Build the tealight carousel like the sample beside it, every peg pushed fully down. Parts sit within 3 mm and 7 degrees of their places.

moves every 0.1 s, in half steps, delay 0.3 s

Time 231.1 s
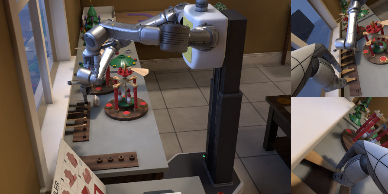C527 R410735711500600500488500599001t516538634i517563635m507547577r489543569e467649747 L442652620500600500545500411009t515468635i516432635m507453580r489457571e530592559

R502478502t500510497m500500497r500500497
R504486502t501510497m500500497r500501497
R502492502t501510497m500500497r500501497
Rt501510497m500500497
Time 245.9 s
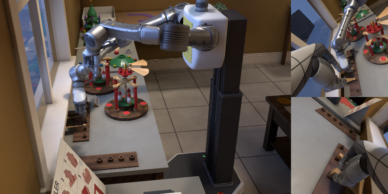C527 R416730657500600500512500401002t516537634i517562635m507547572r489544564e467647739 L442652620500600500545500411009t515468635i516432635m507453580r489457571e530591559

Rt501512496
Rt501511496r499502499
R514492505t501511497i502490497e499490508
R537486507t501511497e491476537
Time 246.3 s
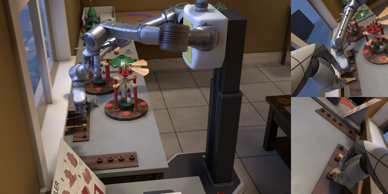C527 R416730657500600500512500401002t516537634i517562635m507548568r489545561e467647739 L442652620500600500545500411009t515468635i516432635m507453580r489457571e530591559

R557468512498498500500t501511497e482462557
R567446513498492500500t500511497e484450563
R561430516498482500500t500511497e487454549
R547430519498470500500t501511497e492470531
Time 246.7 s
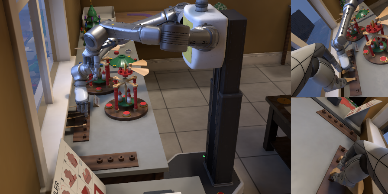C527 R420728658500600500512500401002t516537634i518563635m507548568r488547560e466644743 L442653619500600500545500411009t515468635i516432635m507453580r489457571e530591559

R535438520498462498500t501511497e500486522
R534440522498458498500t501511496e499490514
R536442524498458498500t501511496e499488510
R538442525498460500500t501511496
